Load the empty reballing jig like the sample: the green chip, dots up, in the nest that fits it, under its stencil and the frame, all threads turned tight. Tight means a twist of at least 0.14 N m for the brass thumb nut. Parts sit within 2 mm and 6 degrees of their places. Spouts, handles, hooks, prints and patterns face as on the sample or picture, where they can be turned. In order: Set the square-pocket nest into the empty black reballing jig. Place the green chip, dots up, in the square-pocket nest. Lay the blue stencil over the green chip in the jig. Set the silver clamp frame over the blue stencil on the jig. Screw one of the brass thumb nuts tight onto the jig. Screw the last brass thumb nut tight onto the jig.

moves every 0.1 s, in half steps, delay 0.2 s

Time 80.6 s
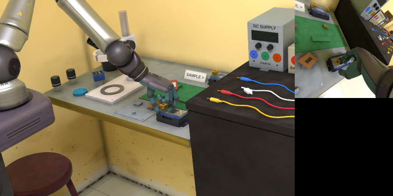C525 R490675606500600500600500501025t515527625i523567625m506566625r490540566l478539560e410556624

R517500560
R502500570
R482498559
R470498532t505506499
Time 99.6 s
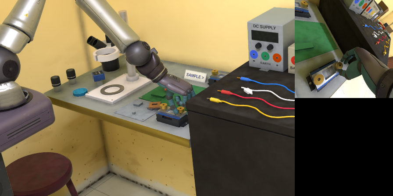C525 R506675601499600500599501486029t511522624i524566625m506566625r490541564l479539558e426553612

R468498486t502503500r500499501l500500501e473502518
R471498448r500499501e485502511
R488498429r500500501e507502498
R504500431e524502487
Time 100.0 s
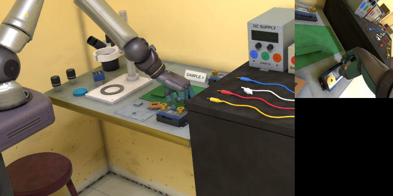C525 R502674603500600500599500487026t515528624i524566625m507571626r490540565l478539559e422553615

R521500464m500495499e529500480
R531500507500500500500i499496499m500499500e527498480
R525500549e513498489
R512498569
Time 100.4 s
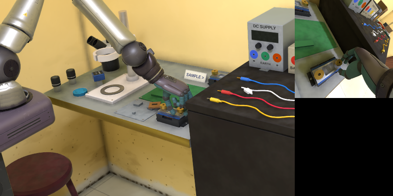C525 R504675596500600500599500487024t515528624i524567625m506566625r490540566l478539559e426553613

R491498562
R477498536i500501500
R466500486
R469498447
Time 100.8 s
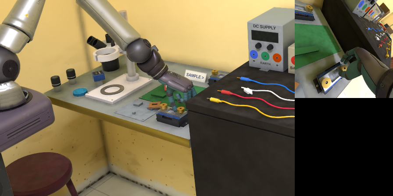C525 R505675605500600500599500487025t515526624i524566625m506566625r490540566l478539559e424553614

R488500431
R504502431
R523500466i499496500m500495498
R532500506m500499500
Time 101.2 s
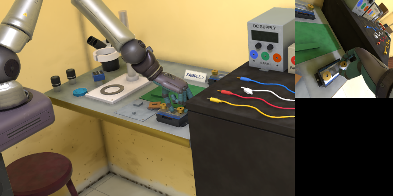C525 R502674599500600500599500487027t515527624i524571626m506568626r490540566l478539559e423554616

R526498547
R510498568
R491498562
R477498536i500501500
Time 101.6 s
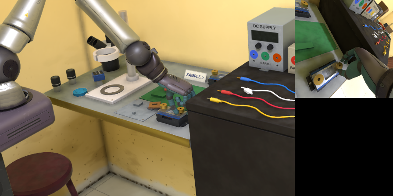C525 R506675599500600500599500487028t511524625i523566626m506566625r490540566l478539559e426553613

R468500486
R469498447e482504514
R488498431e504504499
R504500431m499495498e522502487
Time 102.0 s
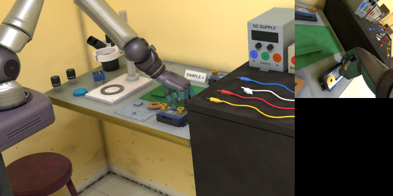C525 R502674603500600500599500487027t515527624i523567626m507571627r490540566l478539559e422553616

R523500466i500496499m499495498e530500478
R532500506i500495499m500499499e528498478
R525500549i500499500e513496487
R510498568
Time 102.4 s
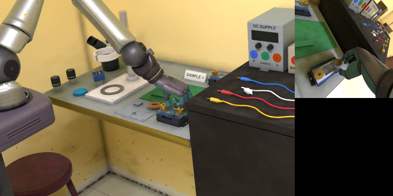C525 R505675596500600500599500487024t515527624i524566625m506566625r490540566l478539559e425554613

R491498562m500501501
R477498536
R468500486
R469498447
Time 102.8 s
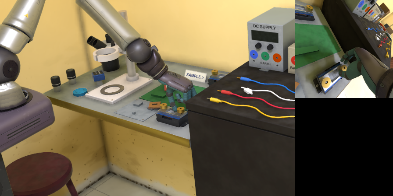C525 R505675605500600500599500487025t515526624i524566626m506567625r490540566l478539559e424553614

R488500431e503506503
R504500433m500495498e521504489
R523500466m500495498e530500478
R532500506i499495499m500499499e528496478
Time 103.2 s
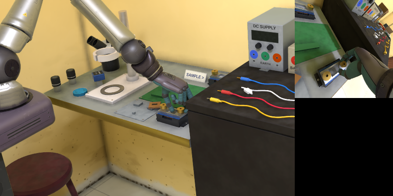C525 R502675597500600500599500487027t515527624i524570626m506567626r490540566l478539559e423554616

R526498547i500499499e516496485
R510498568e500496498
R491498562i500501500m500500501e483498512
R477498536e473502520
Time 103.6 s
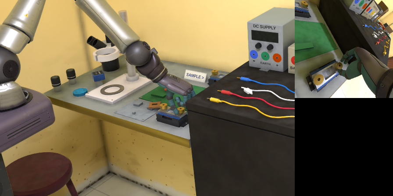C525 R506675599500600500599500487028t511524625i524566625m506566625r490540566l478539559e426553613

R468500486e472504522
R469498447e482506516
R488500431e503506503
R504500431m499495498
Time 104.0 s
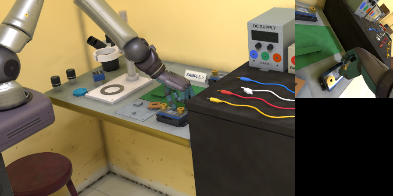C525 R502674603500600500599500487027t515527624i524567625m507571627r490540566l478539559e422553616

R523500466m499495498
R532500506i499495499m500499499
R525500549i500499500
R511498566
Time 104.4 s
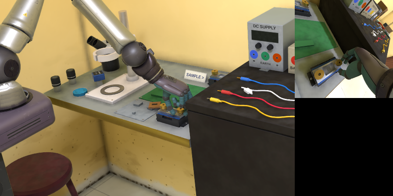C525 R505675596500600500599500487024t515528624i524567625m506566625r490540566l478539559e425554614

R491498562
R477498536
R468500486
R469498447
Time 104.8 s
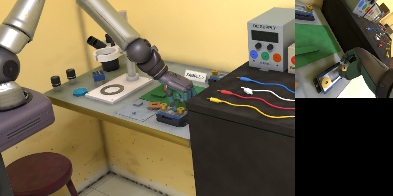C525 R505675605500600500599500487025t515526624i524567625m506566625r490540566l478539559e424553614

R487498433e501508506
R502500433e518506494
R508500450m499495499e521502489
R505500470i499495499m500499500e516502492
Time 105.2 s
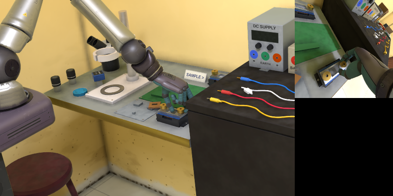C525 R502674597500600500599500487026t515527624i524570626m507567625r490540566l478539559e422554616

R503500486i500499500e507500496
Rm500501500e502500499
hold
hold
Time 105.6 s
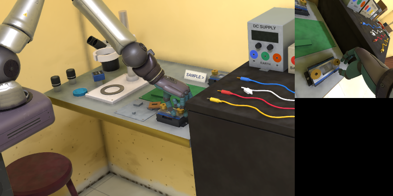C525 R503675594500600500599500487024t515528624i524566625m506566625r490540566l478539559e424554615

R513498515
R525498535
R523498557
R510498568
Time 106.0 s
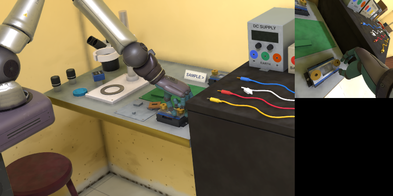C525 R505675596500600500599500487024t515528624i524567626m506566625r490540566l478539559e425554614

R491498562
R477498536
R468500486
R469498447
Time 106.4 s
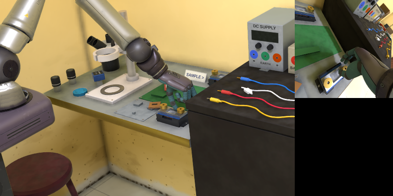C525 R504675605500600500599500487025t515527624i524567626m506566625r490540566l478539559e424553614

R488500431e500508508
R504500433e520506493
R523500466m500495499e529500480
R531500507i499495499m500499500e528496476
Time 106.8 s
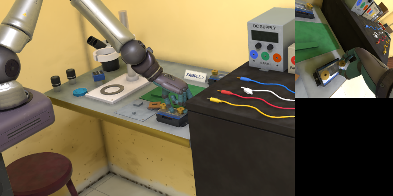C525 R502675597500600500599500487027t515527624i525570626m506567625r490540566l478539559e422554616

R526500547i500499499e517492481
R513498567
R491498562t503502500i500501500
R475498535
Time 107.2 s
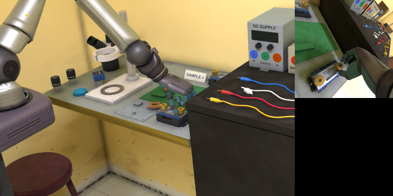C525 R506675603500600500599500487029t513523625i524566625m506566625r490540566l478539559e426553613

R466498486
R469498447
R488498429e500510508
R506500432e520508493
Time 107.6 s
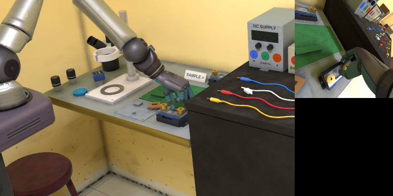C525 R502674603500600500599500487027t515527625i524567625m507571626r490540566l478539559e421554617

R523502464m500495499e532500479
R532500506i499495500m500499500
R526500547i500499500
R512498569
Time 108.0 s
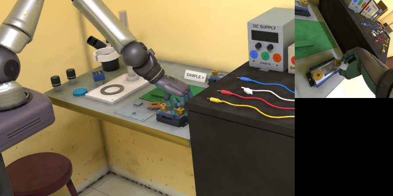C525 R505675596500600500599500487024t515527624i524567625m506566625r490540566l478539559e425554615

R491498562
R475498535t505506499
R466498486
R469498447t500501500
